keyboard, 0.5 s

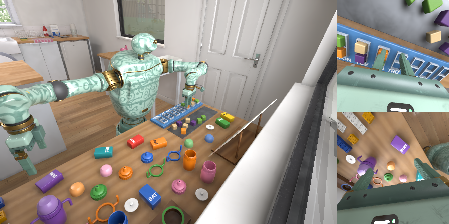R -424 428 390, 1 100 0, -35 0 94, 110. L 158 541 1009, 0 100 0, -58 0 -81, 37. Base. Camera 1411, 2 51 86, 100 -4 0

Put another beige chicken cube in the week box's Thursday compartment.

L> a6 f4 s89 q21
